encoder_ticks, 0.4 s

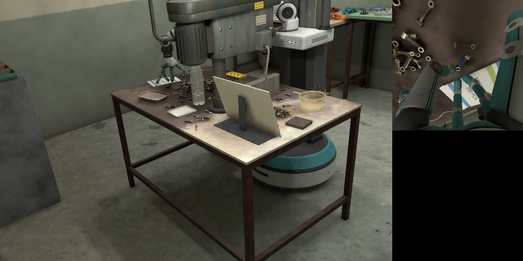R joints 41 79 37 0 64 56, 615 -481 40, 0 1 -100, -12 -99 0, 21, tips 0 -18 147, 112 -36 129, 10 15 147, -11 15 147, -113 -36 129. Torso joints 659. Base. Camera 1808 1488 728, -51 -75 -42, -80 60 -9
2514,2946,2472,2049,2777,2685,21,0,-18,147,112,-36,129,10,15,147,-11,15,147,-113,-36,129,659,0,0,2048

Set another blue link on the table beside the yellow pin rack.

2513,2962,2455,2049,2775,2684,21,0,-18,147,113,-36,129,10,15,147,-11,15,147,-112,-36,130,659,0,0,2048
